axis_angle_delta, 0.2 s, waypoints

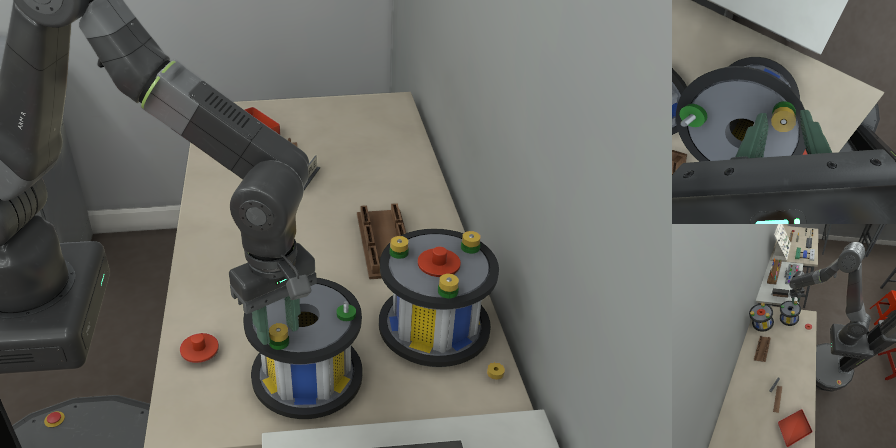R 503 -233 167, 0 1 -100, -88 -48 0, 37. Base. Camera 545 -994 903, 5 81 -59, 100 -7 -2

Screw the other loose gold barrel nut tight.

position: 0.0 -0.1 0.0; rotation: 0.01 -0.13 0.99 3.4; gripper: 0.5
base: 0.0 0.0 0.0
